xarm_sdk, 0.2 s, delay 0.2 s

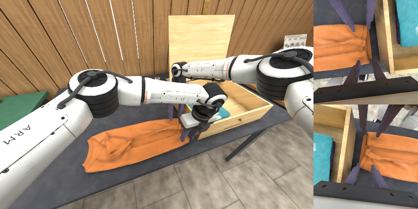R 542 -102 842, -18 0 -98, -32 95 6, 43. L 416 -143 843, 6 7 -100, 32 -95 -5, 41. Base. Head 0 42. Camera 154 0 1286, 74 0 -67, 0 -100 0
right.set_servo_cartesian([542.1, -102.3, 841.7, 176.8, -10.1, -161.0])
right.set_gripper_position(282)
left.set_servo_cartesian([415.6, -143.3, 842.5, -177.1, -4.8, 18.2])
left.set_gripper_position(270)
base.move(0.0, 0.0, 0.0)
head.move(0.0, 42.1)

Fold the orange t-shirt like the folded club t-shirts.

right.set_servo_cartesian([543.0, -102.8, 821.2, 176.8, -10.1, -161.0])
left.set_servo_cartesian([420.0, -140.2, 820.7, -177.1, -4.8, 18.2])
base.move(-0.1, 0.0, 0.0)
head.move(0.1, 42.1)
